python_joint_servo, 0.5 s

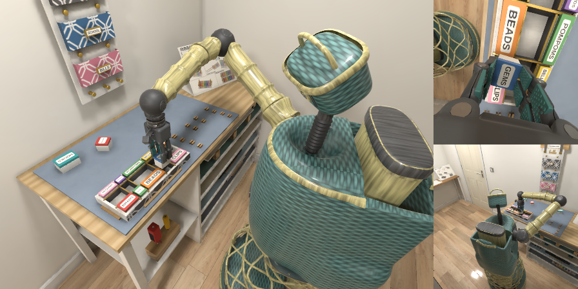R joints 122 35 75 121 115 81 11, 564 -26 124, 0 0 -100, 94 -34 0, 41. Torso joints 437. Base. Camera 195 574 768, 18 -73 -66, -96 -27 3
arm.servo_j([2.136, 0.612, 1.311, 2.112, 2.005, 1.409, 0.184])
arm.gripper.move(0.041)
torso.move(0.437)
base.move(0.000, 0.000, 0.000)

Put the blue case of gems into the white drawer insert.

arm.servo_j([2.121, 0.632, 1.323, 2.139, 1.995, 1.414, 0.109])
arm.gripper.move(0.037)
